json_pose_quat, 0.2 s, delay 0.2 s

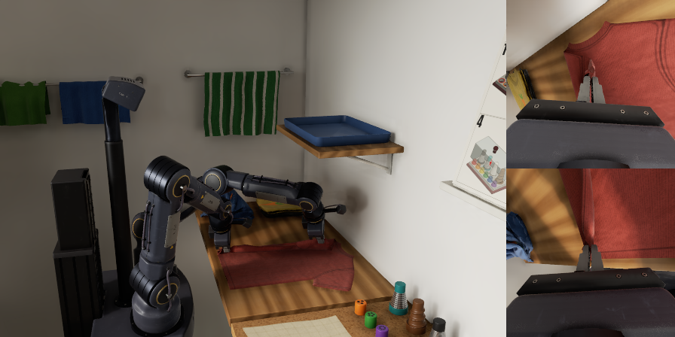R 307 34 35, 19 48 -86, -20 -83 -51, 3. L 617 -42 67, 34 41 -85, -33 -79 -52, 4. Base. Camera 68 -1417 729, 22 94 -27, 97 -23 -1
{"right": {"position": [0.307, 0.034, 0.035], "rotation": [0.260, -0.955, 0.124, -0.067], "gripper": 0.003}, "left": {"position": [0.617, -0.042, 0.067], "rotation": [0.247, -0.937, 0.212, -0.127], "gripper": 0.004}, "base": [0.000, 0.000, 0.000]}

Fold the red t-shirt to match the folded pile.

{"right": {"position": [0.306, 0.030, 0.025], "rotation": [0.285, -0.944, 0.153, -0.066]}, "left": {"position": [0.617, -0.056, 0.034], "rotation": [0.271, -0.919, 0.255, -0.130], "gripper": 0.000}}
